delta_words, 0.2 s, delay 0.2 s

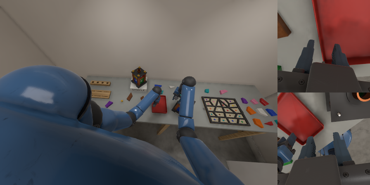R 312 671 378, -1 100 0, 81 1 -59, 38. L 142 831 426, -1 100 0, 92 1 -39, 39. Base. Camera 891, 0 83 56, 100 0 0

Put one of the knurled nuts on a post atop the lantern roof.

R left 3 up 2 near 1 tipaway 0 L left 3 up 1 near 1 tipaway 0 B442559587
